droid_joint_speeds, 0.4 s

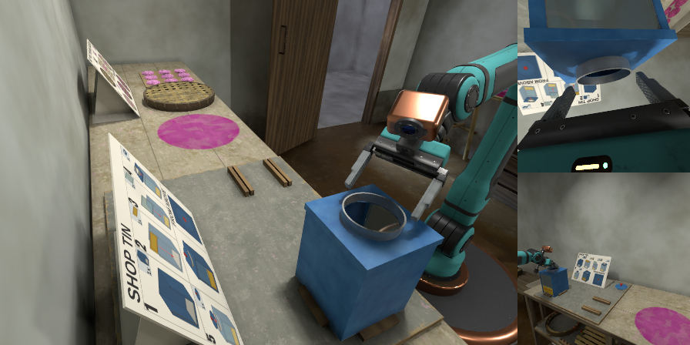R joints -38 -13 108 13 34 -17, 541 414 255, 53 58 -62, -74 67 0, 110. Camera 753 840 565, 1 -84 -55, -100 -4 5

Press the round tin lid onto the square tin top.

[0.36, -0.01, -0.08, 0.29, 0.16, -0.37, 0.34]
